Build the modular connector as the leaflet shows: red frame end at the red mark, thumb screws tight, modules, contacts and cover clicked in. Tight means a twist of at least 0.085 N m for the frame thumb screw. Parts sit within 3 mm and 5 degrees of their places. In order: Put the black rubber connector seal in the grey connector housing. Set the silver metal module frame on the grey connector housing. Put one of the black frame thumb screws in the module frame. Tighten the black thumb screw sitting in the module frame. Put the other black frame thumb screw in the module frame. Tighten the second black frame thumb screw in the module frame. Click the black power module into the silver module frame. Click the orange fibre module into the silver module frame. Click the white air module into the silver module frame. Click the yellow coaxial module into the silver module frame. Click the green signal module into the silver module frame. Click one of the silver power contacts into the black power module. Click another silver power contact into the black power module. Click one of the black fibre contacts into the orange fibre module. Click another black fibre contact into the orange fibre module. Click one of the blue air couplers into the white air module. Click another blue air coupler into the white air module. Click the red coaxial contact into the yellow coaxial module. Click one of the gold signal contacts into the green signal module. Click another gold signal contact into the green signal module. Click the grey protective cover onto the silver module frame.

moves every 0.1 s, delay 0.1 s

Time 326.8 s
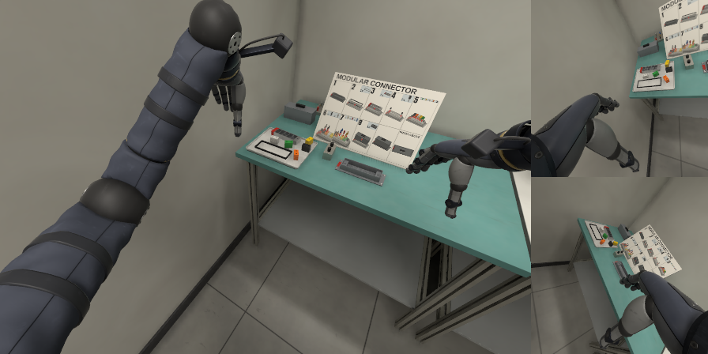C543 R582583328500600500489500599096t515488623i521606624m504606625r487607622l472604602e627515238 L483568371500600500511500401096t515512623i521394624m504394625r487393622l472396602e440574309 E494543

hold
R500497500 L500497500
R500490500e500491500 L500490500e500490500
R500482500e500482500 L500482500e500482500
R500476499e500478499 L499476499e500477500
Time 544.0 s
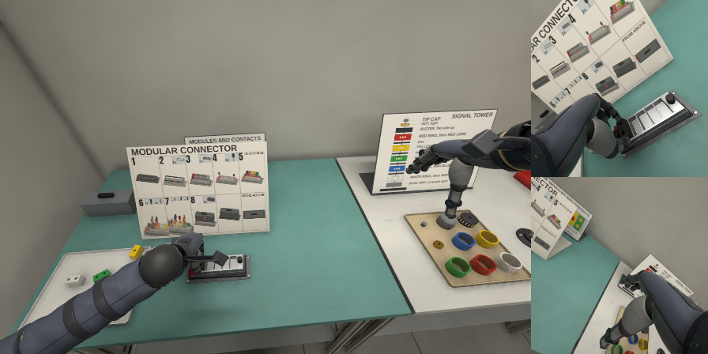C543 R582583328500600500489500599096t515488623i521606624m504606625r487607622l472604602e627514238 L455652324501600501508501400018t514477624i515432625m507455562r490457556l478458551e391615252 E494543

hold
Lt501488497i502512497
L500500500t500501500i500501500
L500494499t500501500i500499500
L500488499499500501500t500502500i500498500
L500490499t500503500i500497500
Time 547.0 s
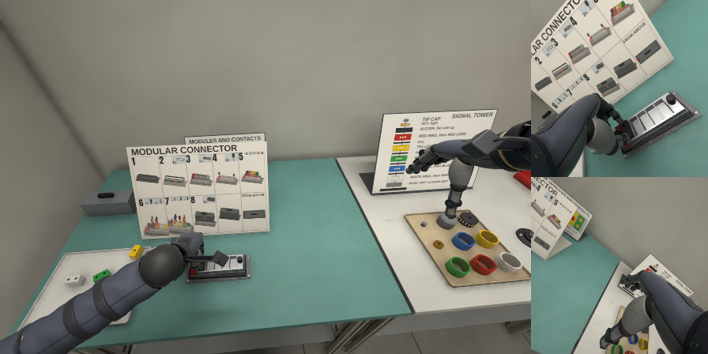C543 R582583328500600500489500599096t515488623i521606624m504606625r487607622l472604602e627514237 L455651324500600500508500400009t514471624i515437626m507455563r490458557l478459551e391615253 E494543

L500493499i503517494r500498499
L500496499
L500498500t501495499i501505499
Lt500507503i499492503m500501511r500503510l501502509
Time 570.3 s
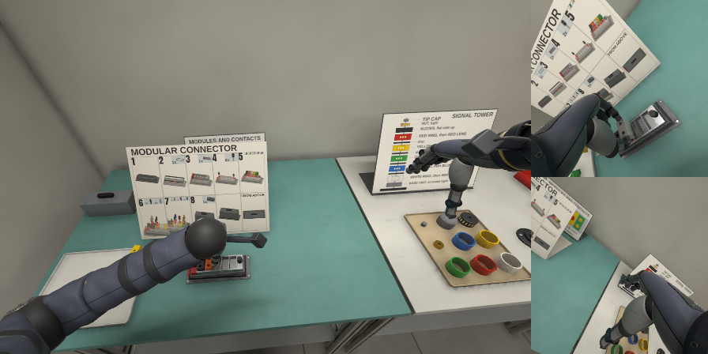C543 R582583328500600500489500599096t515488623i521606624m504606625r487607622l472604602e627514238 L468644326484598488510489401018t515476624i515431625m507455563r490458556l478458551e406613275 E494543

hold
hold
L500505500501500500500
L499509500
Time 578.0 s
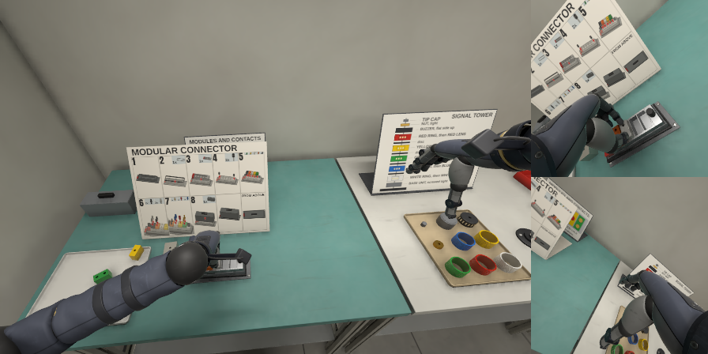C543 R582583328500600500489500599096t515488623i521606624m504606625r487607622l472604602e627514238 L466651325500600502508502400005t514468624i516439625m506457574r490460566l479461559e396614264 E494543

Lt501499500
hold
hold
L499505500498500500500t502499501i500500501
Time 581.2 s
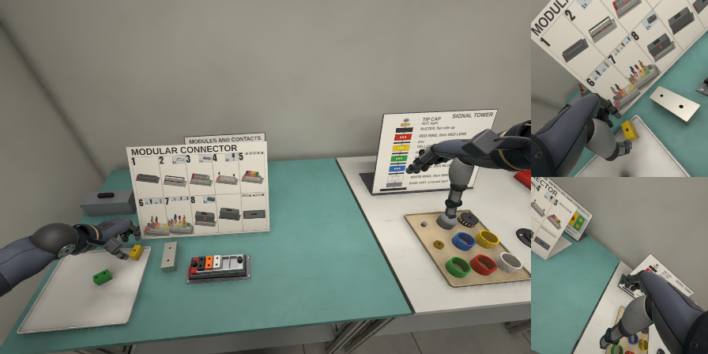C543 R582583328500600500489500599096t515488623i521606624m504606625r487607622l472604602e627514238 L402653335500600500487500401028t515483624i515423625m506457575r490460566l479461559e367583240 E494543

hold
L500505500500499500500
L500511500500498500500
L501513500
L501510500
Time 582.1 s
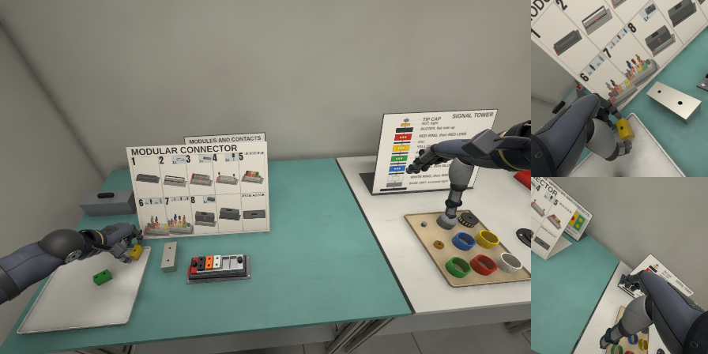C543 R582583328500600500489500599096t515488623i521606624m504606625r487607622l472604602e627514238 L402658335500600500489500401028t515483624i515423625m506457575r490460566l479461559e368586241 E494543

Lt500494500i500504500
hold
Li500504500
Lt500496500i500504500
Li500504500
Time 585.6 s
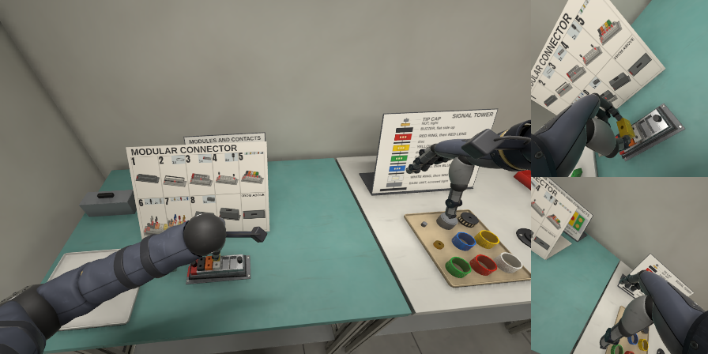C543 R582583328500600500489500599096t515488623i521606624m504606625r487607622l472604602e626514237 L470641326485598490514492401018t515475624i516430625m506455563r490457556l478459551e407610280 E494543

L506505499
L501502500500500500500
hold
hold
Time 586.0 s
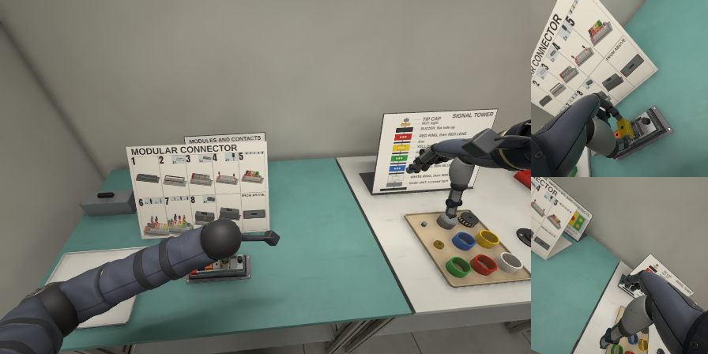C543 R582582328500600500489500599096t515488623i521606624m504606625r487607622l472604602e627514238 L473643326484598489514491401018t515475624i516430625m506455563r490457556l478459551e409611280 E494543

hold
L499504499500501500500
L499508499500502501500
L499509500
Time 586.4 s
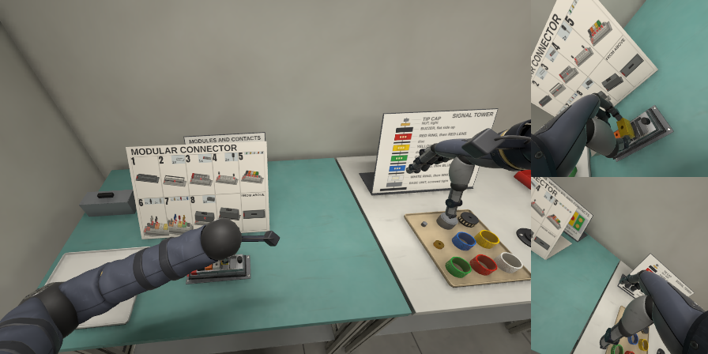C543 R582582328500600500489500599096t515488623i521606624m504606625r487607622l472604602e627514237 L473645326484598489513491401018t515475624i516430625m506455563r490457556l478459551e409611279 E494543

L498508500
L499507500
L500505500
L500502501
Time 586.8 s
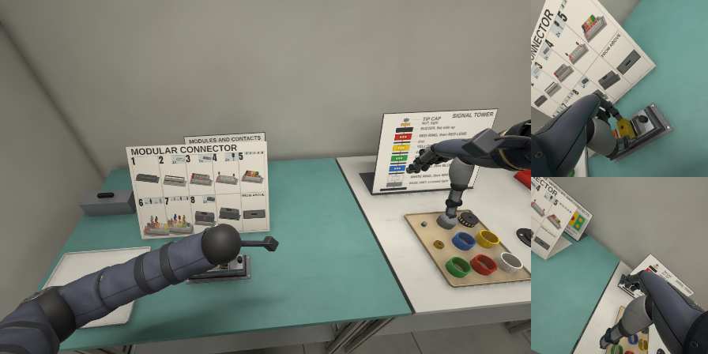C543 R582582328500600500489500599096t515488623i521606624m504606625r487607622l472604602e627514237 L472648326483598489513491401018t515475624i516430625m506455563r490457556l478459551e409612278 E494543

L500501501501500500500
L500500499505501500500
L500501496509502500500
L501501497507501500500
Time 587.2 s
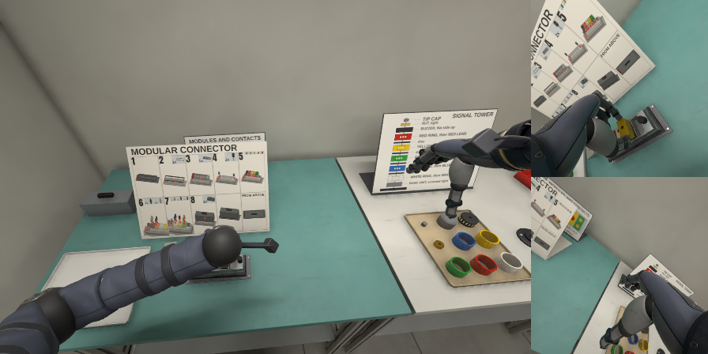C543 R582582328500600500489500599096t515488623i521606624m504606625r487607622l472604602e627514237 L472648326483598494512496401018t515475624i516430625m506455563r490457556l478459551e407613277 E494543

L502500499503500500500
L500500500501500496500
L497501499501500491500
L494501499501500488500
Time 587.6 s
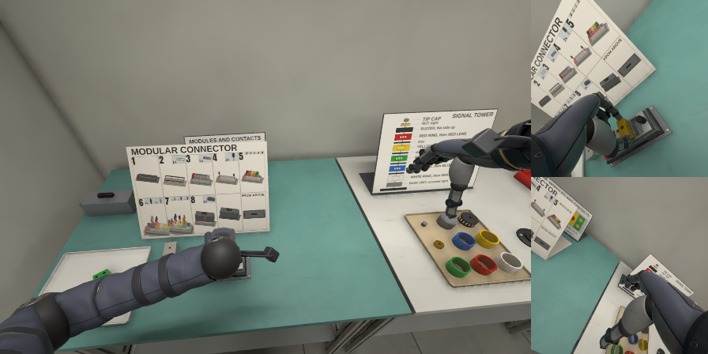C543 R582583328500600500489500599096t515488623i521606624m504606625r487607622l472604602e626514237 L473649325487599499511501401018t515475624i516430625m506455563r490457556l478459551e404613274 E494543

L494501499501500489500t504477493
L496502500501500493500
L499503500
hold
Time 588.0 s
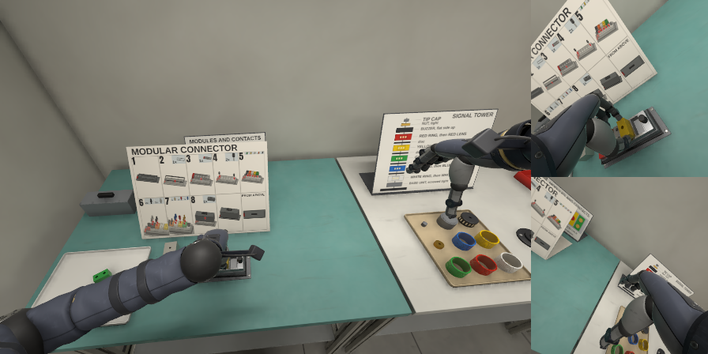C543 R582582328500600500489500599096t515488623i521606624m504606625r487607622l472604602e627514238 L471649325500600501511501401018t516475624i516430625m506455563r490457556l478459551e400613269 E494543

hold
hold
hold
L500503500
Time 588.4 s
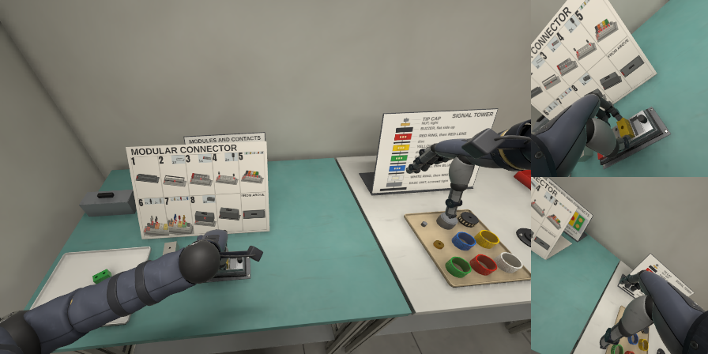C543 R582582328500600500489500599096t515488623i521606624m504606625r487607622l472604602e627514238 L471650325500600501511501401018t516475624i516430625m506455563r490457556l478459551e400613269 E494543

L500505500
L500506500e499498500
L500507500
hold
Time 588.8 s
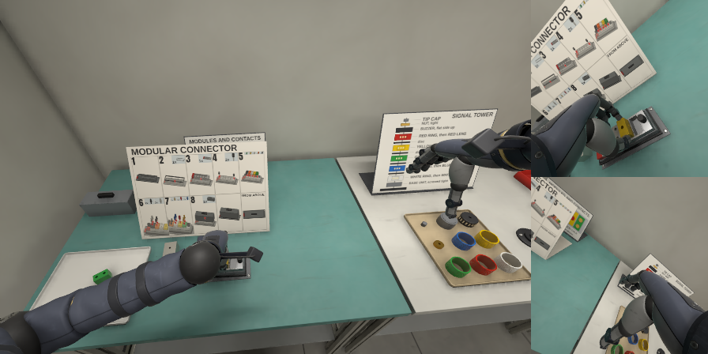C543 R582583328500600500489500599096t515488623i521606624m504606625r487607622l472604602e627514238 L471651325500600501511501401018t516475624i516430625m506455563r490457556l478459551e399613269 E494543

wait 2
L500502500t501488497i501511497
L500501500t500501500i500501500
L500495500499500500500t500501500i500499500
L500490500t500502500i500498500
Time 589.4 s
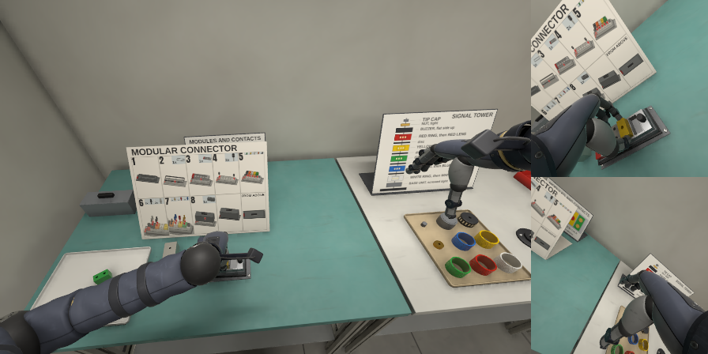C543 R582583328500600500489500599096t515488623i521606624m504606625r487607622l472604602e627514238 L471652325500600501511501401020t516477624i516429625m506455563r490457556l478459551e399613269 E494543

L500491501t500503500i500497500
L500495500t500505500m500500501r500500501l500500501
Lm500501505r500500503l500500503
Lt499502500i499499500m500501506r500501503l500501503
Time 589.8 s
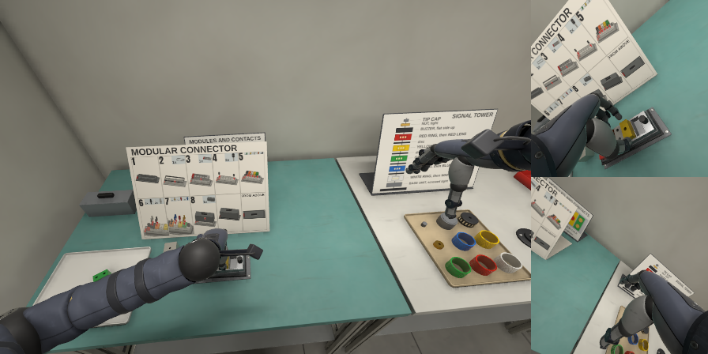C543 R582583328500600500489500599096t515488623i521606624m504606625r487607622l472604602e627514238 L471649325500600500511500401025t516481624i516426625m506455563r490457557l478459552e399612270 E494543

Lt499495500i499503500m500501510r500502509l501502507
L500501501t499488500i499511500l501502506
Lt500488500i500511500r500501505
L500502500t500497499i500503499
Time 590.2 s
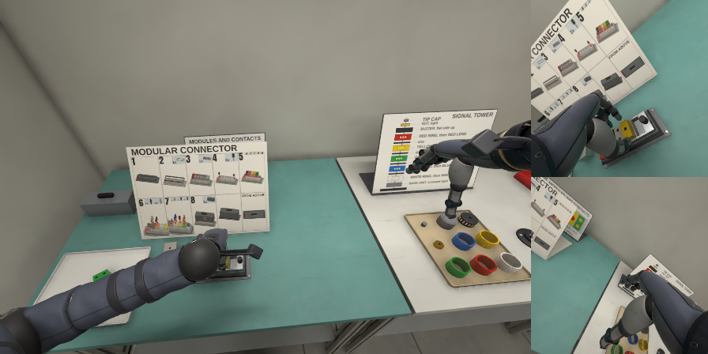C543 R582583328500600500489500599096t515488623i521606624m504606625r487607622l472604602e627514238 L471649325500600500511500401014t515474624i515432625m507457574r490460566l479461559e400613270 E494543

Lt502483495i503516495m500500498r500500498l500500499
L500503500t500497499i500504499m499500500r499500500l500500501
L500504500t500494499i501508499m500500499r500500499l500500499
L500506499t501492498i501508498m500500498r500500498l500500498
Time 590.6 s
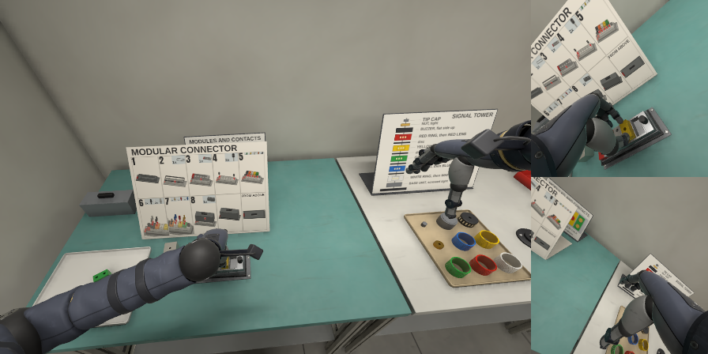C543 R582583328500600500489500599096t515488623i521606624m504606625r487607622l472604602e627514238 L471649326500600500511500401010t515471624i515436625m506457573r490460565l479461559e400613270 E494543

L500509499500500500500t501491498i501509498m500500497
L500511499501500500500t501490498i501510497r500499498l500499498
L500511499t502489497i502511497m500500498r500499498
L499510499t502487496i502512496
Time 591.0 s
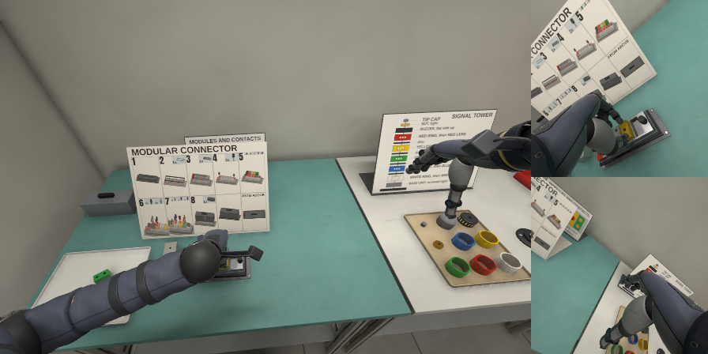C543 R582583328500600500489500599096t515488623i521606624m504606625r487607622l472604602e627514238 L471651326500600502511502401009t514471624i515437625m506456571r490459563l478460557e400613269 E494543

Lt502486496i502513496l501500499
Lt502485496i502514495m500500499r500500499
Lt502484496i502516495
L500507499t503483495i503517494m500500499
L500504499498500501500t502482495i503518494l500500499
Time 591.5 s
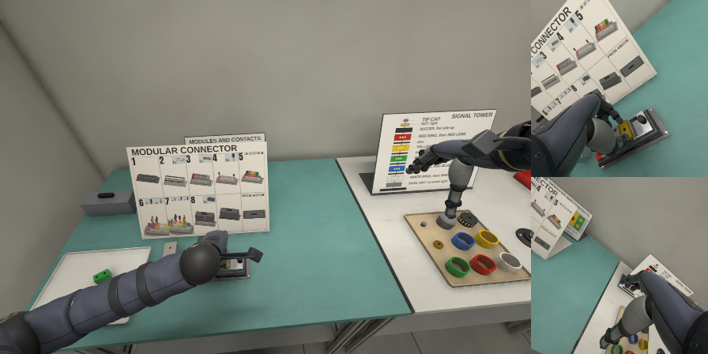C543 R582583328500600500489500599096t515488623i521606624m504606625r487607622l472604602e627514238 L471651326500600502511502401009t514471624i515437625m506456569r490459561l479460556e399613269 E494543

L500500499t502481494i503519493m500500499r500500499
L500496499498500500500t502480493i503520492
L500493499t503479493i504521492m500500499r500499499
L499493499t503478492i504522491m500500499
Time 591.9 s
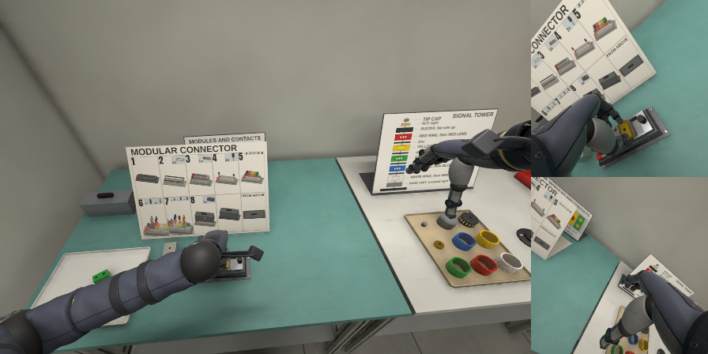C543 R582583328500600500489500599096t515488623i521606624m504606625r487607622l472604602e627514237 L471650325500600500511500401000t516459621i517448621m507456568r490459560l479460555e400613269 E494543

L499496499t502488496i502511496m500500499r500499499l500499499
Lt502487495i502512495m500500499
Lt500506503i499493503m500500507r500502506l500501505
Lt499509504i498490504m500500506r500501505l500501505
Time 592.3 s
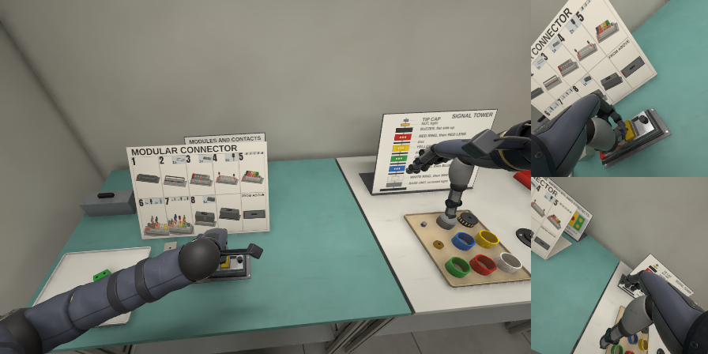C543 R582583328500600500489500599096t515488623i521606624m504606625r487607622l472604602e627514237 L471649325500600500511500401000t516459621i518448622m507457569r490459561l478460555e400613270 E494543

Lt499509503m500500506r500501505l500501504
Li498496501
L501501499i499499500
L501502500
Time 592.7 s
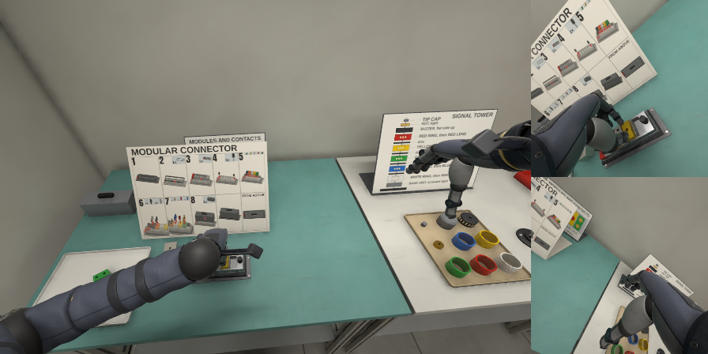C543 R582583328500600500489500599096t515488623i521606624m504606625r487607622l472604602e627514238 L471649325500600500511500401005t515468624i515439625m507457575r490460566l478461559e400613270 E494543

L500504500
L500504500
L500505499501500500500
L500506499
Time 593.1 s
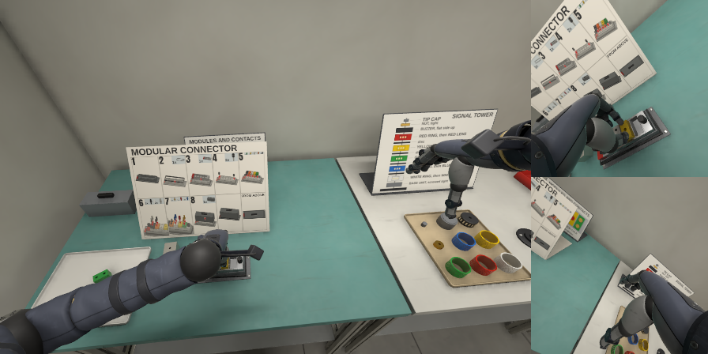C543 R582583328500600500489500599096t515488623i521606624m504606625r487607622l472604602e627514238 L472650326500600501511501401005t515468624i515439625m507457575r490460566l478461559e400613269 E494543

L499508499501500500500
L499511499
hold
hold
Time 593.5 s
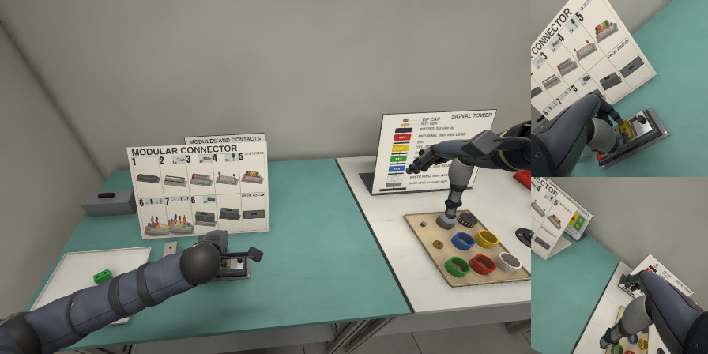C543 R582583328500600500489500599096t515488623i521606624m504606625r487607622l472604602e626514238 L472651326500600502511502401005t515467624i515439625m507456575r490460566l478461559e400614269 E494543

hold
L499506500
L499502500498500501500i500499500e499498504
L499498500498500500500e499497504
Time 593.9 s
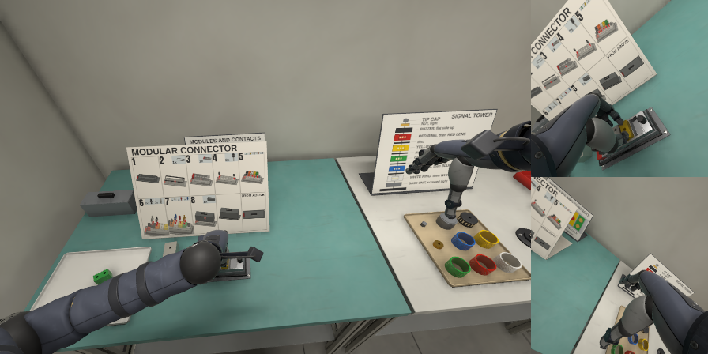C543 R582583328500600500489500599096t515488623i521606624m504606625r487607622l472604602e627514238 L471650326500600501511501401005t515468624i515439625m507456575r490460566l478461559e400613270 E494543

L499495500e500497503
L500495499
L500497499
hold
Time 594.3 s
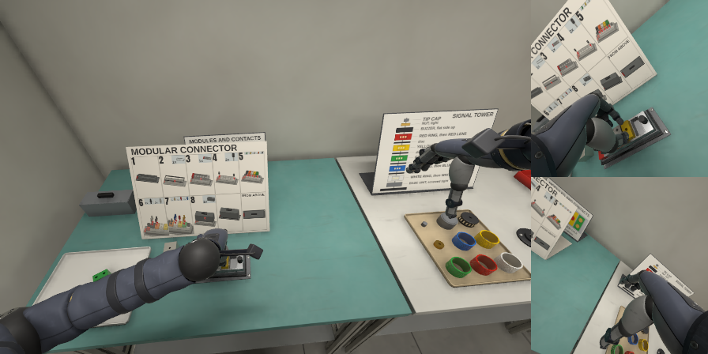C543 R582582328500600500489500599096t515488623i521606624m504606625r487607622l472604602e627514238 L471649325500600500511500401006t515468624i516438625m507456575r490460566l478461559e399612270 E494543

L500499501i500501500
hold
hold
L485492498500505500500t500504500i499495500
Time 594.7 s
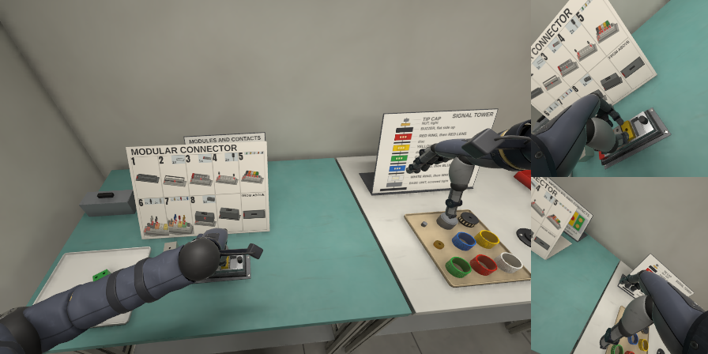C543 R582582328500600500489500599096t515488623i521606624m504606625r487607622l472604602e627514237 L471648325500600500511500401005t515468624i516439625m507456575r490460566l478461559e399612270 E494543

L469485497500511500500t500513500i499487500
L454485496500516500500t500514500i499485500
L447490494500519500500i500490500
L443494493500520500500
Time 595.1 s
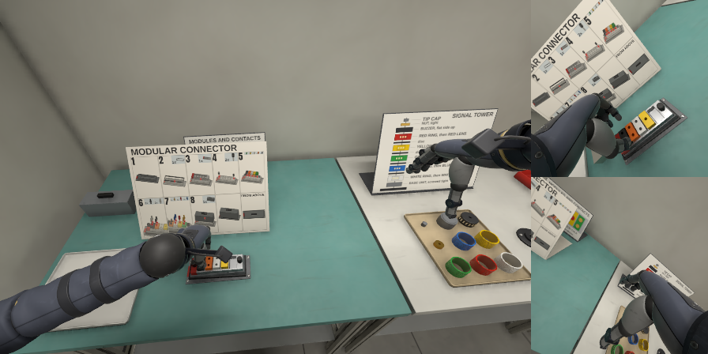C543 R582583328500600500489500599096t515488623i521606624m504606625r487607622l472604602e627514237 L457643324500600500493500400025t515480625i515426625m507456575r490460566l478461559e387604264 E494543

L444497494499520500500e456448457
L444500494499520500500
L444502495500520499500
L445505495500519499500
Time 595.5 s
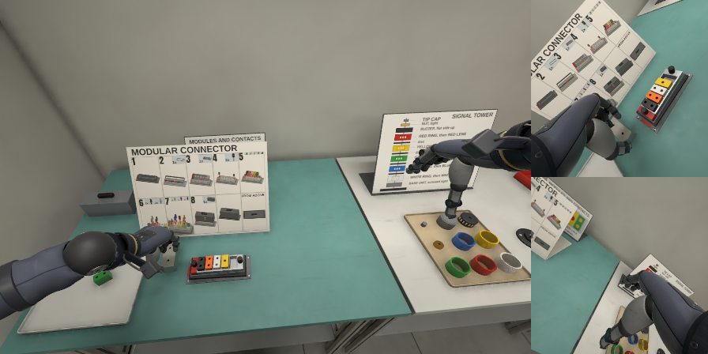C543 R582583328500600500489500599096t515488623i521606624m504606625r487607622l472604602e627514238 L430643321499600499460499408028t515483624i515424625m507456575r490460566l478461559e366579241 E494543

L447506495500518499500
L450508495500518500500
L451509496500518500500
L451511496500518500500
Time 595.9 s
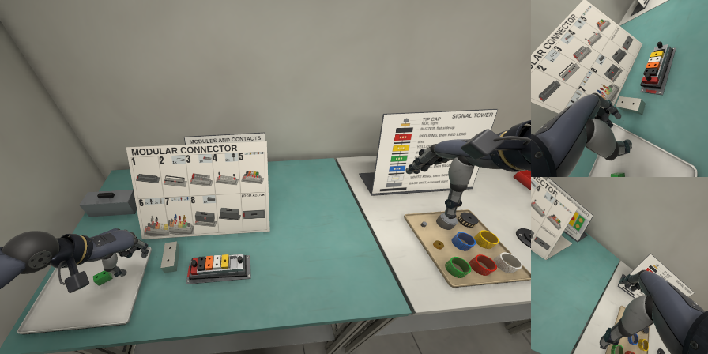C543 R582583328500600500489500599096t515488623i521606624m504606625r487607622l472604602e627514238 L408646319500600500438499422028t515483624i515424625m507456575r490460566l478461559e363570233 E494543

L449514495500519500500
L455513495500518500500
L467510496501514499500
L480507498500509500500
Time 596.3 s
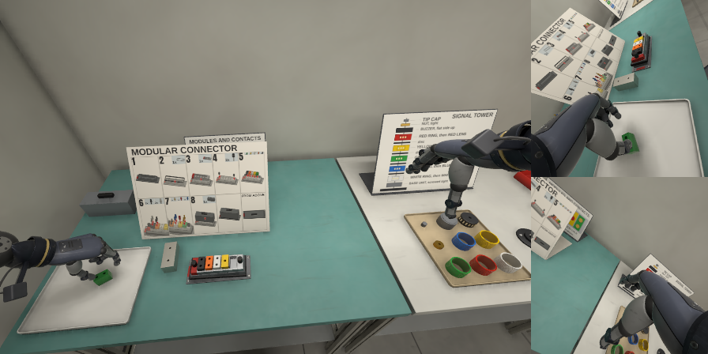C543 R582583328500600500489500599096t515488623i521606624m504606625r487607622l472604602e627514238 L389651317500600500421500439028t515483624i515424625m507456575r490460566l478461559e363571233 E494543

L490504499500505500500
L497501500
hold
hold
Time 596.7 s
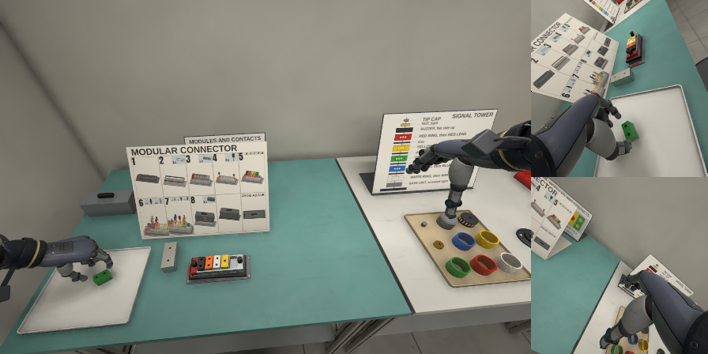C543 R582583328500600500489500599096t515488623i521606624m504606625r487607622l472604602e627514238 L386652316500600500418500442028t515483624i515424625m507456575r490460566l478461559e363572233 E494543

L500506500
L500512500
L500513500
L500511500
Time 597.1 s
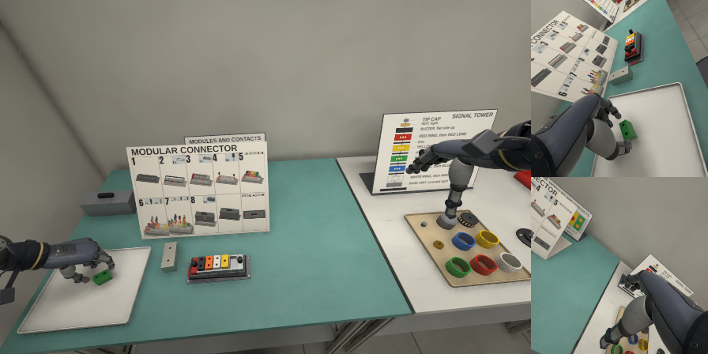C543 R582583328500600500489500599096t515488623i521606624m504606625r487607622l472604602e627514238 L386656316500600500418500442028t515483624i515424625m507456575r490460566l478461559e364574234 E494543

L500506500
hold
hold
Lt500494500i500504500
Li500505500
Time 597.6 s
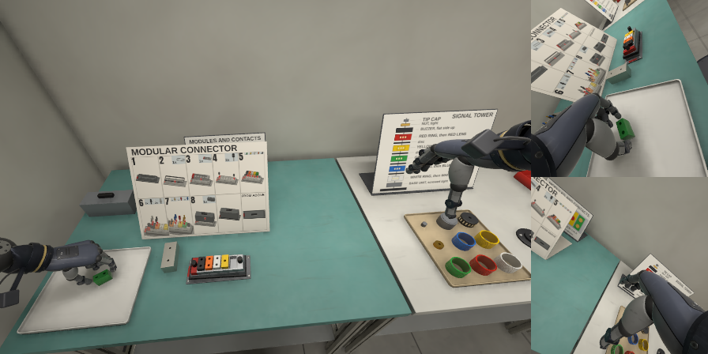C543 R582583328500600500489500599096t515488623i521606624m504606625r487607622l472604602e627514238 L386658316500600500418500442026t515482624i515424625m507456575r490460566l478461559e364575235 E494543

Lt500494500i500505500
Lt500495500i500505500
Lt500501500i500502500
Lt501492498i501508498m500500499r500500499
Lt501483496i502517496m500500497r500500497l501500497
Lt502475493i503523493
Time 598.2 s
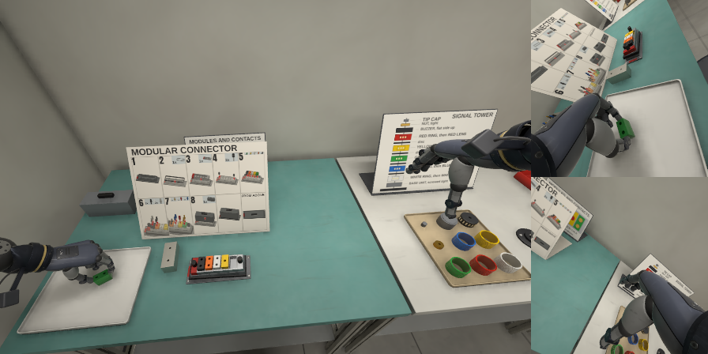C543 R582583328500600500489500599096t515488623i521606624m504606625r487607622l472604602e627514238 L386658316500600500418500442018t515476624i515430625m507456573r490460565l479461558e364575235 E494543

Lt502477493m500500497r500500497
L500495500t502476493i503523493m500500497r500500497l501499498
L500490500m500500497r500500497l501499498
L500487500m500500497r500500497l500500498
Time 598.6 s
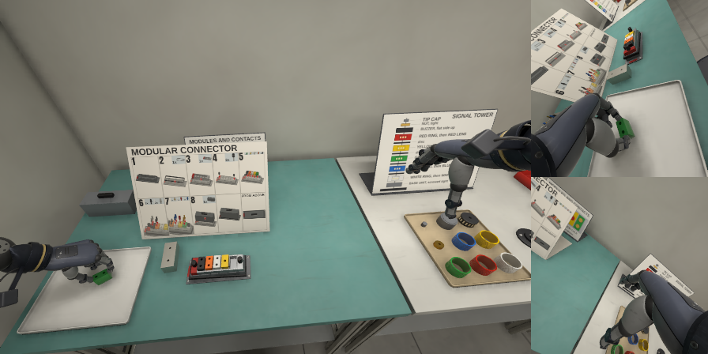C543 R582583328500600500489500599096t515488623i521606624m504606625r487607622l472604602e627514238 L386656316500600500418500442017t515475624i514430625m507456569r491460561l479460555e364574234 E494543

L501487499m500500497r500500497l500500498
L500490499
L500495500m500500497r499499498l500499498
hold
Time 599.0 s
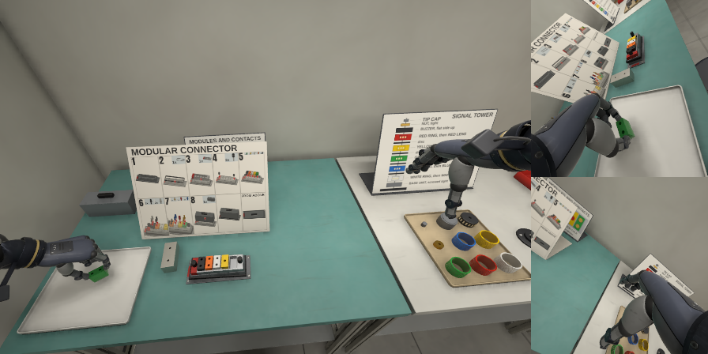C543 R582583328500600500489500599096t515488623i521606624m504606625r487607622l472604602e627514238 L386652316500600500418500442017t515475624i514430625m507456566r490460558l479460553e363572233 E494543

hold
Lm500499498r500499499l500499499
L500499500
hold
Lr500498499
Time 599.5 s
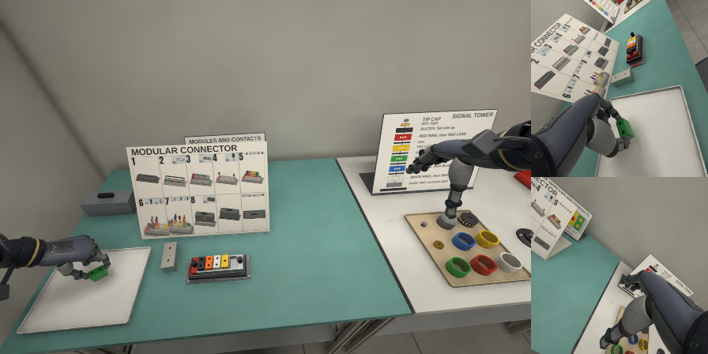C543 R582583328500600500489500599096t515488623i521606624m504606625r487607622l472604602e627514238 L386651316500600500418500442018t515475624i514430625m507455563r490459557l478458551e363572233 E494543

L508497501499497501500
L523492502499492501500
L538488504499488502500
L546485504499485502500
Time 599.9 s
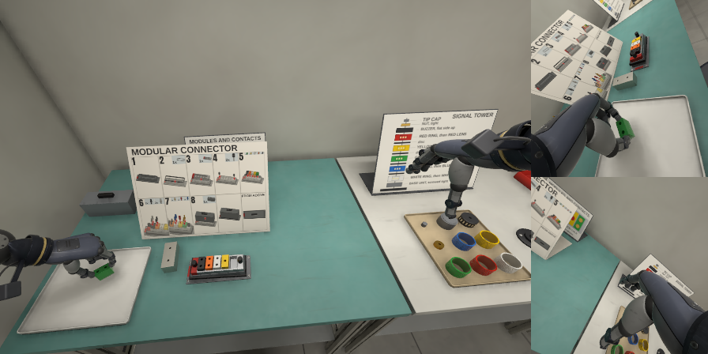C543 R582583328500600500489500599096t515488623i521606624m504606625r487607622l472604602e627514238 L395649317498600499425498434018t515475624i514430625m507455563r490457556l478458551e363570233 E494543

L551484505499483502500
L552485505498482502500
L552488506498483503500
L552490506499483503500e507518526
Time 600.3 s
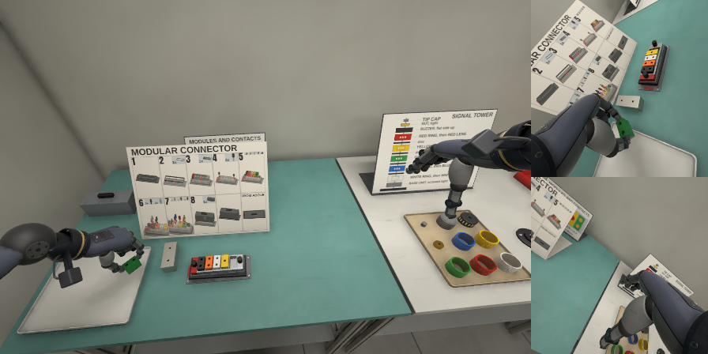C543 R582583328500600500489500599096t515488623i521606624m504606625r487607622l472604602e627514238 L417643319495600495443493418018t515475624i514430625m507455563r490457556l478458551e364573237 E494543

L553491506500482503500e511522533
L553492506500482503500
L553494507500482503500
L553496507500482503500
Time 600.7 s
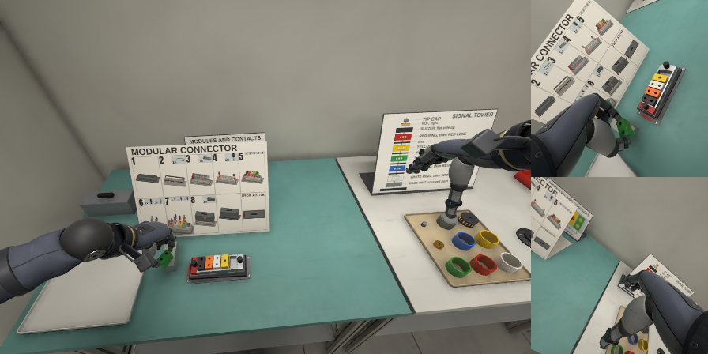C543 R582583328500600500489500599096t515488623i521606624m504606625r487607622l472604602e627514238 L440639322492599493466491406018t515475624i514430625m507455563r490457556l478458551e371585254 E494543

L553498506500482503500
L553500506500483503500
L553503505500483504500e554528548
L553505505500483504500e560523545
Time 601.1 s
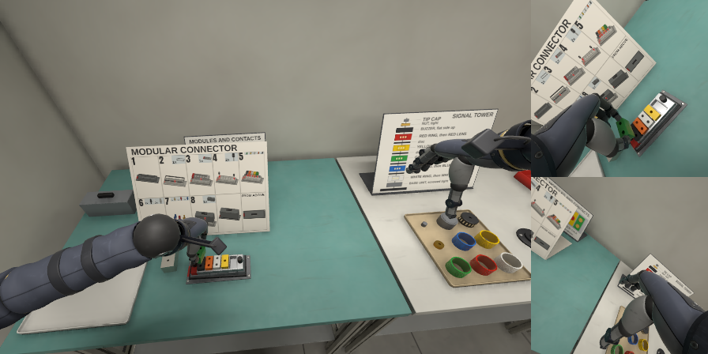C543 R582583328500600500489500599096t515488623i521606624m504606625r487607622l472604602e627514238 L462639325490599491492490401018t515475624i514430625m507455563r490457556l478458551e390599274 E494543

L546507505500486504500
L533511503500490503500
L519511501500494502500
L508507500
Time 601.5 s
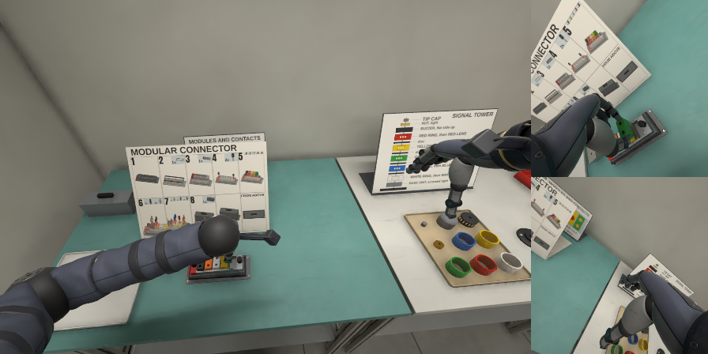C543 R582583328500600500489500599096t515488623i521606624m504606625r487607622l472604602e626514237 L476643326487599489508490401018t515475624i514430625m507455563r490457556l478458551e406605284 E494543

L502503500500499500500
hold
hold
hold
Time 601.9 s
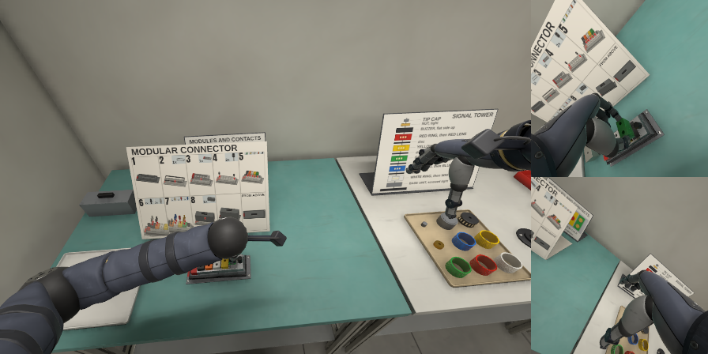C543 R582583328500600500489500599096t515488623i521606624m504606625r487607622l472604602e627514238 L478644326487599489510490401018t515475624i514430625m507455563r490457556l478458551e410606285 E494543

L500503500
L500507500
L499509499t501476493i504523493
L498509499
